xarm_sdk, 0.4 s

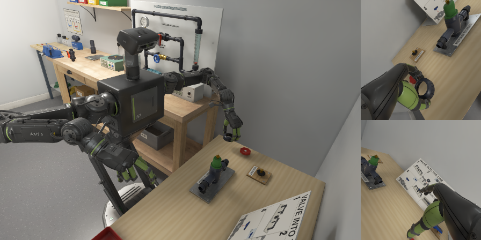R 402 -314 223, 32 13 -94, 86 37 35, 96, tips 15 -12 123, 24 105 124, 6 106 125, -10 40 66, -21 39 59. L 424 306 75, 0 0 -100, -93 36 0, 53, tips 14 -10 124, 24 -78 125, 6 -78 125, -10 -43 56, -22 -42 51. Base. Camera 773 -592 713, -52 68 -51, 77 64 5
right.set_servo_cartesian([401.7, -314.2, 223.5, 159.7, 0.0, 113.0])
right.set_gripper_position(850)
right.move_thumb(15.1, -12.3, 123.0)
right.move_index(23.9, 105.4, 124.3)
right.move_middle(6.1, 106.3, 125.3)
right.move_ring(-9.9, 39.9, 66.5)
right.move_little(-21.2, 39.4, 59.2)
left.set_servo_cartesian([424.2, 306.5, 75.1, -179.9, -0.1, -111.4])
left.set_gripper_position(466)
left.move_thumb(14.5, -10.4, 124.3)
left.move_index(24.1, -77.8, 125.3)
left.move_middle(6.4, -78.2, 125.2)
left.move_ring(-10.2, -42.6, 56.2)
left.move_little(-21.8, -41.8, 51.3)
base.move(0.0, 0.0, 0.0)

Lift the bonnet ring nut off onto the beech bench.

right.set_servo_cartesian([402.0, -314.2, 223.3, 159.8, 0.0, 113.0])
right.move_thumb(14.9, -12.0, 123.1)
right.move_index(23.1, 105.6, 124.3)
right.move_middle(5.9, 106.3, 125.3)
right.move_ring(-9.9, 40.0, 66.4)
right.move_little(-21.0, 39.5, 59.2)
left.set_servo_cartesian([422.6, 314.6, 19.7, -180.0, 0.0, -111.8])
left.set_gripper_position(336)
left.move_thumb(15.6, -32.3, 121.3)
left.move_index(22.8, -67.3, 123.5)
left.move_middle(6.3, -67.4, 123.2)
left.move_ring(-10.6, -42.2, 55.8)
left.move_little(-21.2, -41.3, 51.6)
